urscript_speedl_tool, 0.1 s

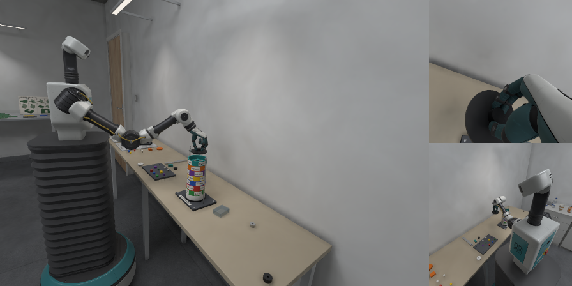R -67 358 1179, 0 100 0, 94 0 33, 18, tips 15 29 124, 24 62 125, 7 61 125, -10 43 56, -22 42 51. Base. Camera 609, 2 26 97, 100 -7 0

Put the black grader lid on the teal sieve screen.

speedl(in_tool([-0.153, 0.034, -0.109, 0.00, 0.00, -0.33]), a=5)
rq_move(247)
set_thumb([0.000, 0.000, 0.000])
set_index([0.000, 0.000, 0.000])
set_middle([0.000, 0.000, 0.000])
set_ring([0.000, 0.000, 0.000])
set_little([0.000, 0.000, 0.000])
set_base([0.000, 0.000, 0.00])
